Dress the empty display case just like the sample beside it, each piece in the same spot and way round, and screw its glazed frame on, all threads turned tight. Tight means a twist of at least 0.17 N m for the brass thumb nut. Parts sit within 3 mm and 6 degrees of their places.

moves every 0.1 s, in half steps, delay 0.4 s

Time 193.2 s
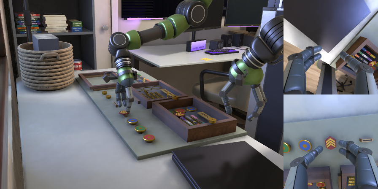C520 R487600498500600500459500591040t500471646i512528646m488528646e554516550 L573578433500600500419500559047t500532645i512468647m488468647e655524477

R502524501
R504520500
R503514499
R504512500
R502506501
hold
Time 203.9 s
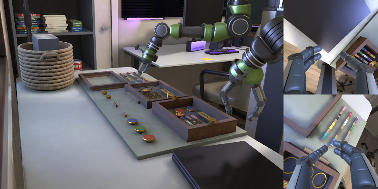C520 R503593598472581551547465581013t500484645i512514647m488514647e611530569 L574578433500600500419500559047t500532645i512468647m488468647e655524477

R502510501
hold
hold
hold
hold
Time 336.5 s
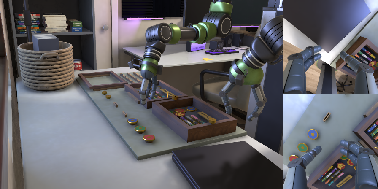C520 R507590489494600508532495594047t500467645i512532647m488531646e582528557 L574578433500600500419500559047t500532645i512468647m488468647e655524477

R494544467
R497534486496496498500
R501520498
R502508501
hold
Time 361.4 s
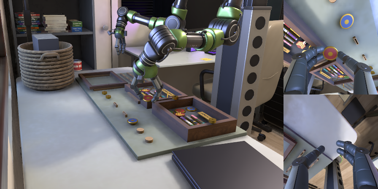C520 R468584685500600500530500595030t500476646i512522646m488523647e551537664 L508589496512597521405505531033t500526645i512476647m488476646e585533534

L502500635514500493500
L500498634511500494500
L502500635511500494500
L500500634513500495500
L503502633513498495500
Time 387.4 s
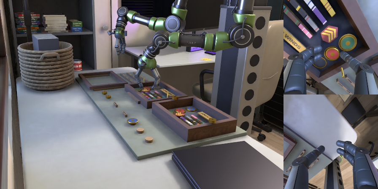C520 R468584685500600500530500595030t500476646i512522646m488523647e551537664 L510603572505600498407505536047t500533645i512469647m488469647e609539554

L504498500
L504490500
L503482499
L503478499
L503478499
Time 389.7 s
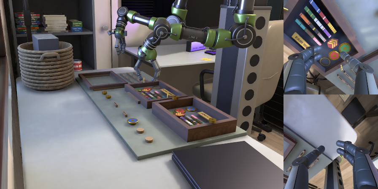C520 R468584685500600500530500595030t500476646i512522646m488523647e551537664 L509590557504600499407504537047t500533645i512469647m488469647e609539554

L479500368
L479500368
L477498367499502502500
L477498369501502503500
L478498370
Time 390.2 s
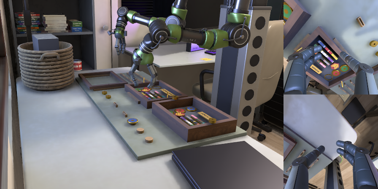C520 R468584685500600500530500595030t500476646i512522646m488523647e551537664 L504589532503600499408503539047t500533645i512469647m488469647e602538552

L479498368499502502500
L480500370499502502500
L482516382499502502500
L484534398499502502500
L490544426499502502500
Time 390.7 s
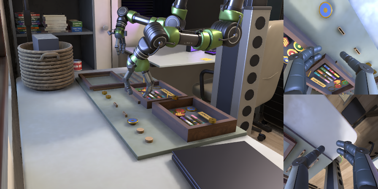C520 R468584685500600500530500595030t500476646i512522646m488523647e551537664 L498590502502600500409502540047t500533645i512469647m488469647e587535540

L493546449499502502500
L498540473
L499532487
L502518496
hold
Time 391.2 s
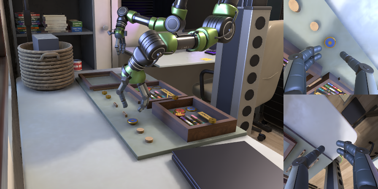C520 R468584685500600500530500595030t500476646i512522646m488523647e551537664 L495595483501600500409501542047t500533645i512469647m488469647e578530530

L502502501
hold
hold
hold
hold
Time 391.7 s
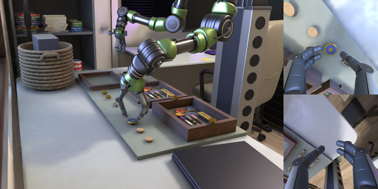C520 R468584685500600500530500595030t500476646i512522646m488523647e551537664 L495600480500600500409500542047t500533645i512469647m488469647e576528527

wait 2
L502510501
L502522501
L500526500
L500522500502502501500
L502516501
L502514501
hold
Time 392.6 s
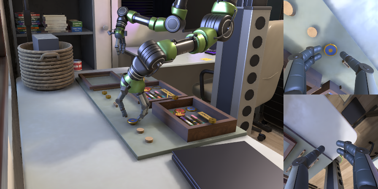C520 R468584685500600500530500595030t500476646i512522646m488523647e551537664 L494603480500600500409500542047t500533645i512469647m488469647e575528526

hold
hold
hold
Lt500495500i500505500m500505500
hold
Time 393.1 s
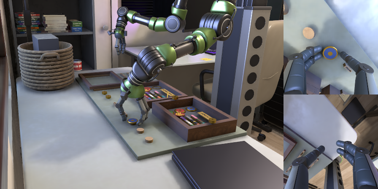C520 R468584685500600500530500595030t500476646i512522646m488523647e551537664 L494606480500600501410500543047t500533645i512469647m488469647e574527525

Lt500495500i500505500m500506500
Lt500495500i500505500m500506500
Lt500495500i500505500m500505500
Lt500499500i500505500m500502500
Lt500498499i500502499m500502499
Lt500494498i500504498m500505498
Lt500491497i500505498m500506498
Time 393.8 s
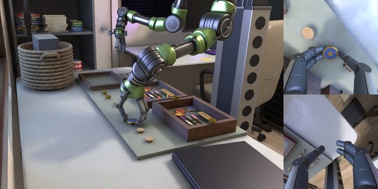C520 R468584685500600500530500595030t500476646i512522646m488523647e551537664 L494606480500600501410500543035t500527646i512475647m488475647e574527525

Lt500493498i500504499m500505499
hold
Lt500494499
hold
hold
L503486503i500505499m500506499
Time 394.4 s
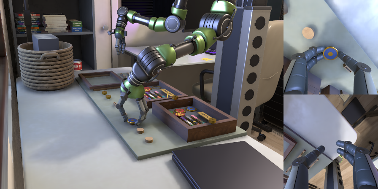C520 R468584685500600500530500595030t500476646i512522646m488523647e551537664 L494606480500600501410500543033t500526645i512476646m488476647e574527525

L504470506501500498500
L506444516506500496500t500493498m500506498
L510426528512500492500
L516420554518500488500
L523426581520500484500t500492498i500506498m500507498
L528450605519500486500
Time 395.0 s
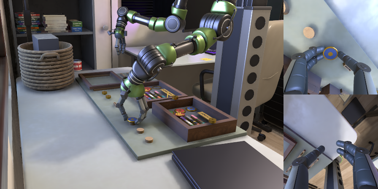C520 R468584685500600500530500595030t500476646i512522646m488523647e551537664 L494604481501600501410500543033t500526645i512476646m488476647e575528526

L534474620516500487500
L536490628515500489500
L537496630515500489500
L537498630515500489500
L537500630515500489500
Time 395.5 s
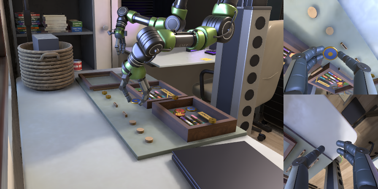C520 R468584685500600500530500595030t500476646i512522646m488523647e551537664 L498590496509599513410503543033t500526645i512476646m488476647e580532533

L537500630515500489500
L537500630515500489500
L537500630515500491500
L537500630515500491500
L537500630515500491500
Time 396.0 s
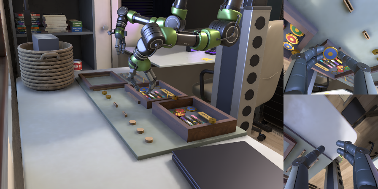C520 R468584685500600500530500595030t500476646i512522646m488523647e551537664 L506589523517596523410506543033t500526645i512476646m488476647e590536544

L537500630515500489500
L538502628517500490500
L535508623517500490500
L532526606518500488500
L526542584518500488500
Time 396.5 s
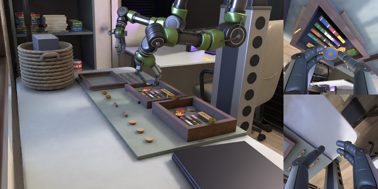C520 R468584685500600500530500595030t500476646i512522646m488523647e551537664 L513589549523592531411507544033t500526645i512476646m488476647e598538550

L516548556515498489500
L510542532511498494500
L505534515
L504528506
L504518502
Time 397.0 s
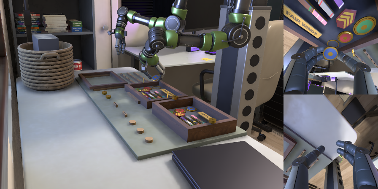C520 R468584685500600500530500595030t500476646i512522646m488523647e551537664 L520594575532585542412510545033t500526645i512476646m488476646e603538553

L503510499
hold
hold
hold
hold
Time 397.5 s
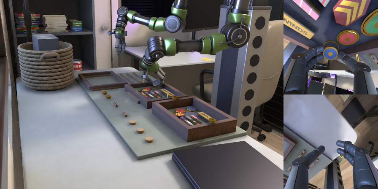C520 R468584685500600500530500595030t500476646i512522646m488523647e551537664 L520600578533583546411510545033t500526645i512476646m488476646e603538553

hold
hold
L503504499501500498500
L503510499
L503512499501502498500
L503510499
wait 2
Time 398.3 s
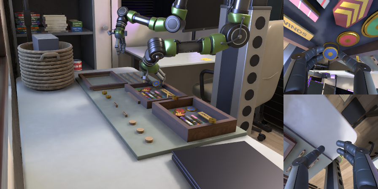C520 R468584685500600500530500595030t500476646i512522646m488523647e551537664 L520602578533582546411511545033t500526645i512476646m488476646e602538553

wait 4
L501500498
Lt500494499i500505499m500506499
Lt500498500i500502500m500502500
Lt500501500i500499500m500499500
Lt500502500i500498500m500498500
Lt500502500i500497500m500497500
hold
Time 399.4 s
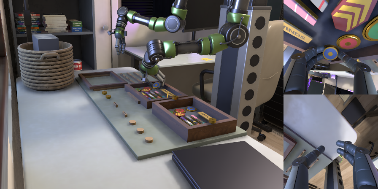C520 R468584685500600500530500595030t500476646i512522646m488523647e551537664 L520603578534582546412511546033t500526645i512476646m488476647e601538553

Lm500498500
Lt500501500i500499500
Li500499500
hold
L503498499
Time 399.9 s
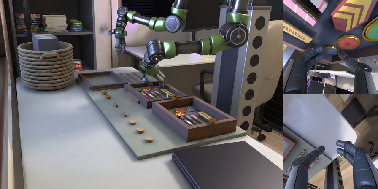C520 R468584685500600500530500595030t500476646i512522646m488523647e551537664 L520603578534582546412511546039t500529645i512473647m488472647e601538553

L503496499
L503494499
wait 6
R490502478498492499500t500501500i500499501m500499500 L502486501t500495500i500505500m500506500
R475508455496482500500 L500474500499500502500
R455516425494470500500t500501500i500499500 L491462501498506506500i500505500
R440520404491462501500 L480454500497512512500i500501500
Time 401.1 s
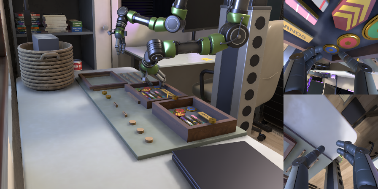C520 R468584685500600500530500595030t500476646i512522646m488523647e551537664 L520602578534582546412511546040t500529645i512472647m488472647e601538553

R431524389489456500500 L462446502494520519500t500495499i500504499m500504499
R429524384487454501500 L445444503492526525500t500499500i500501500m500502500
R428526381487452501500 L422456504490528528500t500496499i500504499m500504499
R429524379487452501500 L406472506490530530500t500501500i500500501m500499500
R430524382487452499500 L396486506491530533500
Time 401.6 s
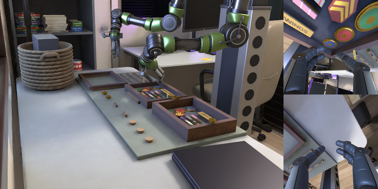C520 R460587672501600496513504599028t500477646i512521647m488522647e545536664 L518596578532584543413508549030t500524645i512477646m488478647e601538553

R434522388487454499500 L389494506491532533500t500501501
R447518409489460500500 L387496505491532533500
R463514433491468501500 L385496506489532532500
R479514461493480501500 L385496506491530533500
R491516479497488503500 L389498506491530533500
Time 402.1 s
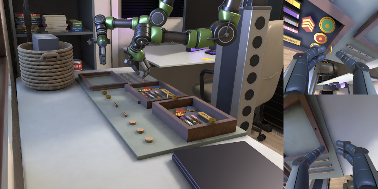C520 R445593647505599488478513597027t500477646i512521647m488522647e526529662 L500590579521593531425495566027t500522645i512478647m488479646e589536553

R499512493 L400510506491530531500
R502506496500498500500 L416522504490528528500
L436530502492522525500
R503498499500500500500 L458530502494516519500
L477528499496510514500
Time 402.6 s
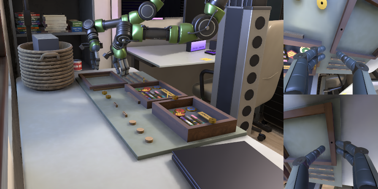C520 R438597636507599484461517590027t500477646i512521647m488522647e511519658 L475590580505598521445485582027t500522646i512478647m488479646e570530554

L491524501
L498516499
hold
L503502499
hold
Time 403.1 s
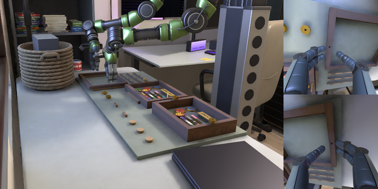C520 R438598636507598484460517590027t500477646i512521647m488522647e510519658 L463596580494598516460483590027t500522646i512478647m488479646e558523555

hold
hold
hold
L504498500500502500500
hold
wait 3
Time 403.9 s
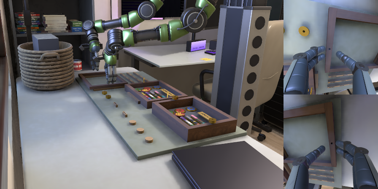C520 R438598636507598484460517590027t500477646i512521647m488522647e510519658 L463598580493598516460483590027t500522646i512478647m488479646e558523555

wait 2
R499512497 L499512497
R498526495 L498524495499498502500
R498528495 L498528495
R499522497 L497522497
R503516499 L501516498
R504514500 L503512499
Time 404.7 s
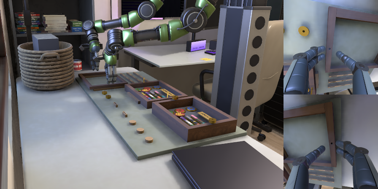C520 R438598636507598484460517590027t500477646i512521647m488522647e509518658 L463598580493598516461483590027t500522646i512478647m488479646e557523555

L504508500
R503502499
L503500499
hold
hold
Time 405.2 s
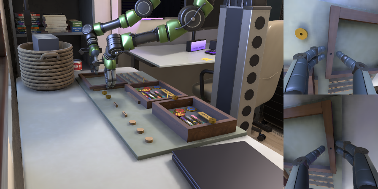C520 R437604635507598484460517590027t500477646i512521647m488522647e505515658 L462604580493598516460483590027t500522646i512478647m488479646e555521555

Rt500504500i500496500m500495500 Lt500495500i500505500m500504500
Rt500505500i500495500m500494500 Li500506500
Rt500505500m500494500 Lt500495500i500506500m500505500
Rt500505500i500495500m500494500 Lt500495500i500506500m500505500
Rt500505500i500495500m500498499 Lt500499500i500506500m500505500
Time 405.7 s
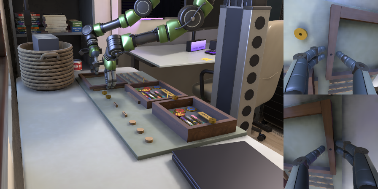C520 R437604635507598484460517590026t500478646i512521647m488521647e504514658 L462604580493598516460483590026t500522646i512479647m488479646e554521555

Rt500503500i500495500m500499499 Li500501499m500502500
Rt500505498i500496499m500494498 Lt500494497i500506497m500503498
Rt500510495i500492496m500489496 Lt500487495i500509496m500507497
Rt500515493i500488495m500486495 Lt500483493i500513495m500510496
hold
Lt500485494m500510496
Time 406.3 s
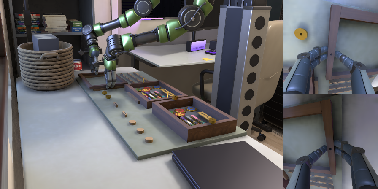C520 R437604635507598484460517590016t500483646i512516647m488517647e504514658 L462604580493598516460483590017t500518646i512484647m488484647e554521555

Lt500486494
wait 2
R504484500 L503484499
R505468498 L505468498
R509442495 L509442495
R516422487 L518422488
R537414474 L537416474502500501500
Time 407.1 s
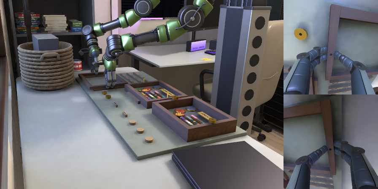C520 R437604635507599484460517590014t500484645i512515646m488515647e505515658 L462604580493599515460483590014t500515645i512485647m488485646e555521555

R558422459 L559424457
R580448442 L578450442
R594472431 L594474431
R601490423 L601492425
R604496422 L606498423
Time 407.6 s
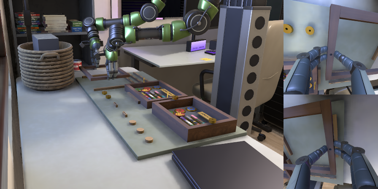C520 R440591633507599484460517590014t500484645i512515646m488515647e513521657 L465591577492598516460482590014t500515645i512485647m488485646e561525554

R604498422 L606498423
R606498423 L606498423
R606500423 L605500425
R606500423 L603500424
R604500422 L603500424
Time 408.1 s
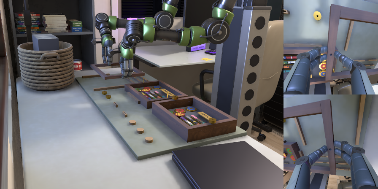C520 R462587616507599485460517590014t500484645i512515646m488515647e537533652 L487587561492598516460482590014t500516645i512485647m488485646e584535550

R604498422 L603500424
R603498424 L603500424
R600500427 L602500428
R587502437 L589502437
R571504449 L571504449
